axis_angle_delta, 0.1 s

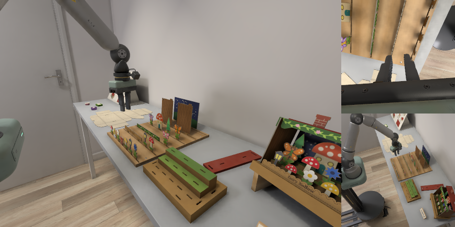R 498 71 129, 0 0 -100, -94 -34 0, 22. Base. Camera 251 -586 315, 58 76 -30, 80 -61 -1

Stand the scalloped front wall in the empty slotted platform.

position: 0.6 0.7 -2.7; rotation: 0.00 0.01 -1.00 9.3
base: 0.0 0.0 0.0
